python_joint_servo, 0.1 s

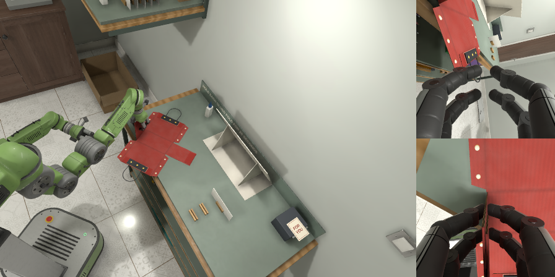R joints 9 24 54 32 46 -128 132, 645 -289 893, 12 -1 -99, -9 -100 0, 0, tips 18 -3 146, 18 8 146, -18 8 146, -18 -3 146. L joints -17 -24 73 39 105 -86 99, 450 -165 906, 0 -98 -17, -29 -17 94, 9, tips 18 13 146, 18 -13 147, -18 -13 146, -18 13 147. Torso joints 646. Base. Camera -147 -765 2108, 58 7 -81, 33 -93 15
right.servo_j([0.163, 0.418, 0.937, 0.552, 0.808, -2.234, 2.298])
right.gripper.move(0.000)
right.move_thumb(0.018, -0.003, 0.146)
right.move_index(0.018, 0.008, 0.146)
right.move_middle(-0.018, 0.008, 0.146)
right.move_ring(-0.018, -0.003, 0.146)
left.servo_j([-0.301, -0.425, 1.281, 0.682, 1.838, -1.505, 1.730])
left.gripper.move(0.009)
left.move_thumb(0.018, 0.013, 0.146)
left.move_index(0.018, -0.013, 0.147)
left.move_middle(-0.018, -0.013, 0.146)
left.move_ring(-0.018, 0.013, 0.147)
torso.move(0.646)
base.move(0.000, 0.000, 0.000)

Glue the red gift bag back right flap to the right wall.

right.servo_j([0.158, 0.496, 0.887, 0.490, 0.757, -2.182, 2.421])
right.move_thumb(0.018, 0.017, 0.134)
right.move_index(0.018, -0.022, 0.128)
right.move_middle(-0.018, -0.021, 0.128)
right.move_ring(-0.018, 0.026, 0.127)
left.gripper.move(0.010)
left.move_middle(-0.018, -0.013, 0.147)
